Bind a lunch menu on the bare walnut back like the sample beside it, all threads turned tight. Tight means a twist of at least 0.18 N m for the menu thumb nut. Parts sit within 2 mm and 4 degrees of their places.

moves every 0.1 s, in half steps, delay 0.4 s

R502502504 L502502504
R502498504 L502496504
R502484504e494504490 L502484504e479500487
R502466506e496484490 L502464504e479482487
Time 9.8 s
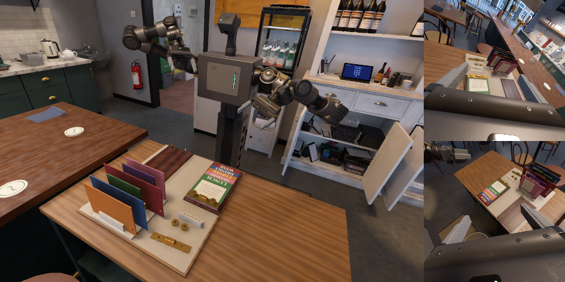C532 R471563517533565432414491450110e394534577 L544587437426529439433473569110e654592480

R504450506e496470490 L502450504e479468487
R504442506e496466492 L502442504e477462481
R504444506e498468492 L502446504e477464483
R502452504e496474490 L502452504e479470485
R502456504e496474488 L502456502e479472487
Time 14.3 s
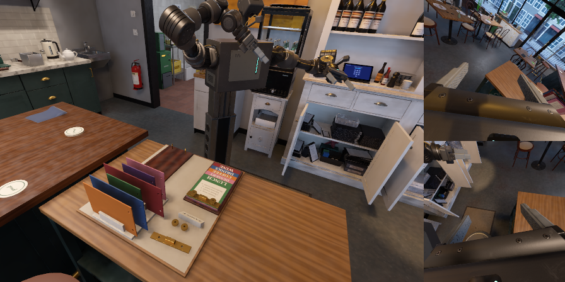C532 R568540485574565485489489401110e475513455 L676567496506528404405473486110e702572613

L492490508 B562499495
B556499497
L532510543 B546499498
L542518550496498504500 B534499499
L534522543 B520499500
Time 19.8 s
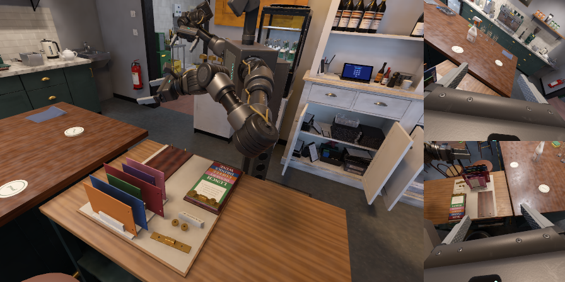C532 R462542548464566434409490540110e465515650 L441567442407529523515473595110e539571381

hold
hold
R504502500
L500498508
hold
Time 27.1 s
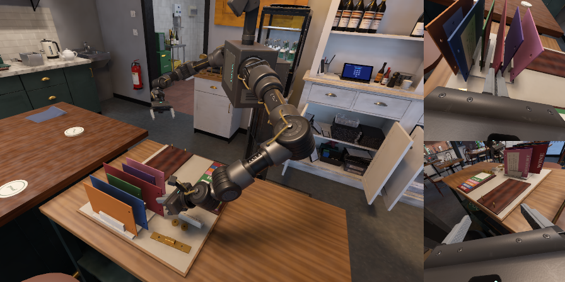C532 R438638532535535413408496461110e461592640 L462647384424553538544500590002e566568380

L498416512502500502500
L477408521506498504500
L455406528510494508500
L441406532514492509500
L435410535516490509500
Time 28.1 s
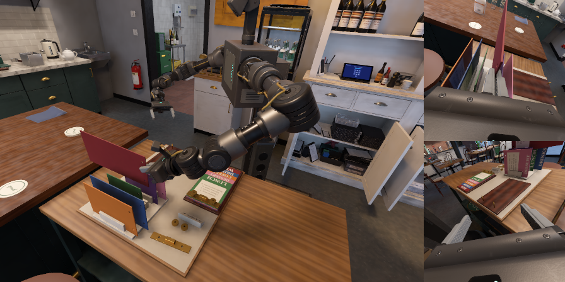C532 R438638532535535413408495461110e461592639 L444613391418544537537491592002e561551378

L430498595524482509500
L440516600526480509500
L450530600526480507500
L460542602524482507500
L466548599524484507500
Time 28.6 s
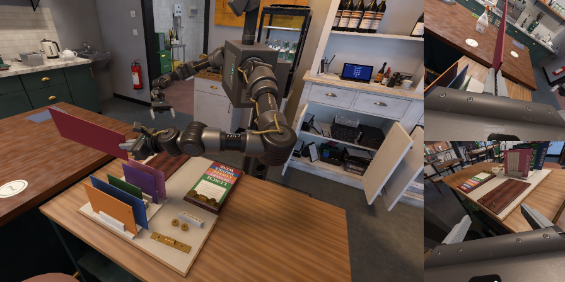C532 R438638532535535413408495461110e461592639 L424604410410530531524474594002e552583383

L474556599524482507500
L478560601524482505500
L484560601526482505500
L490560600526482507500
L498562600528480509500
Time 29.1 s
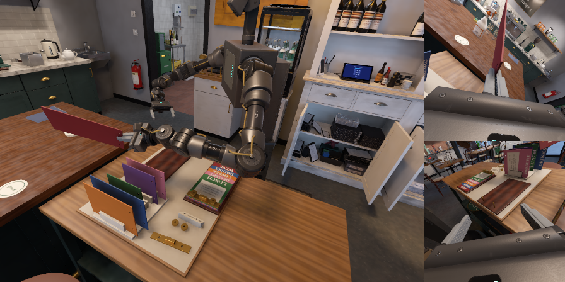C532 R438638532535535413408495461110e461592639 L413614434404519522511454588002e541610400

L508556600530478509500
L518548595530476509500
L528536591532476509500
L535526583532476509500
L545516576532476509500
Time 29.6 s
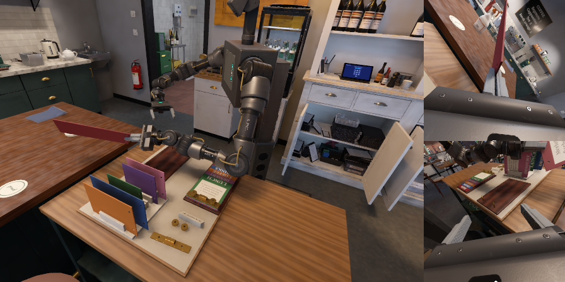C532 R438638532535535413408495461110e461592639 L410629458401511508499434575002e540635430

L557512572530476509500
L565508564530476511500
L572508559530476511500
L578510555532476511500
L586516551530476509500
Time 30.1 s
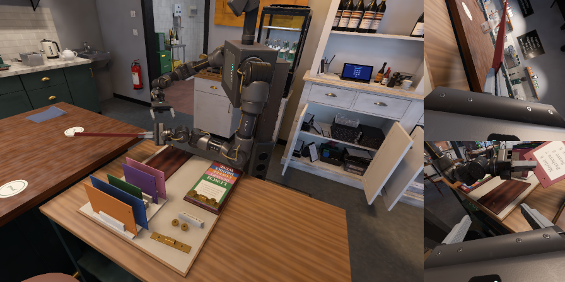C532 R438638532535535413408495461110e460592639 L420635478401504489490416553002e548646465

L590522543530476509500e551488566
L595530534530476511500e539492532
L595540524530476511500e526498503
L595550516530476511500e518500489
L588558509526478511500e516498491
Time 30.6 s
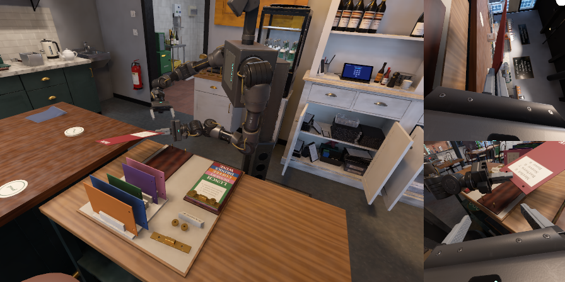C532 R438638532535535413408495461110e460592639 L440639491405503469489404525002e565644491

L574560503522484509500e510500492
L556556502516488507500e502502490
L538546501510492504500e496502492
L522534499504496502500
L508518500502498502500
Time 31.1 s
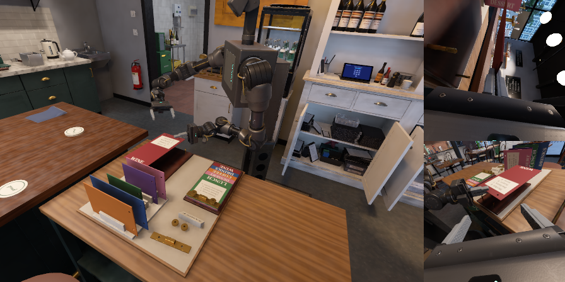C532 R438638532535535413408495461110e460592639 L462650494412505452495400499002e573642493

hold
hold
L502500502498500500500
L502500502
L500506496498502500500
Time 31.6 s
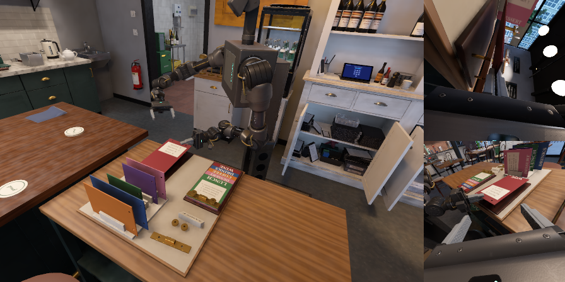C532 R438638532535535413408495461110e460592639 L467657494414506449497400493002e575642493

L500512490496502500500e498504488
L500512492e500502494
L502510498e500500502
Le496500500
hold
hold
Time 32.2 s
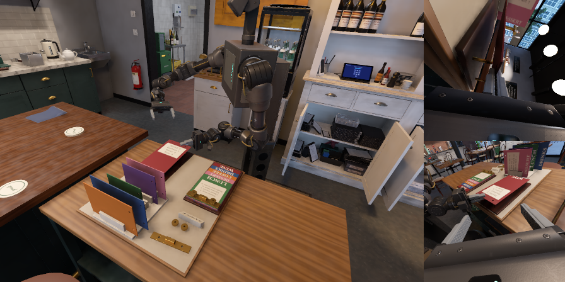C532 R438638532535535413408496461110e460592639 L467659492414505449497400495002e576642492

hold
hold
hold
hold
L500502502
hold
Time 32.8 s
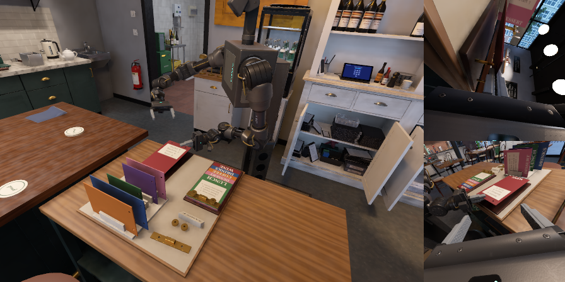C532 R438638532535535413408495461110e460592639 L467660492414505449497400495002e576641493

hold
hold
hold
L504502504
L504504506500500502500
L504508504
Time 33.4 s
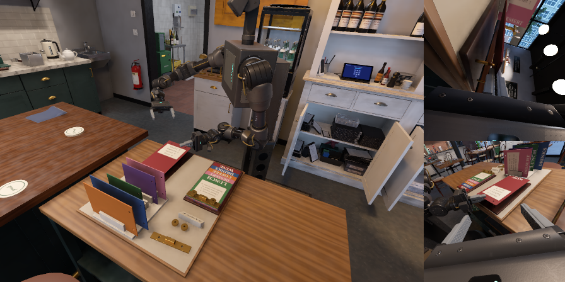C532 R438638532535535413408495461110e460592639 L467660492414505449497400495002e576642493

L502508502500500500500
L502508502e485508485
L502508504e481508483
L502510502
L500508502
L500508502
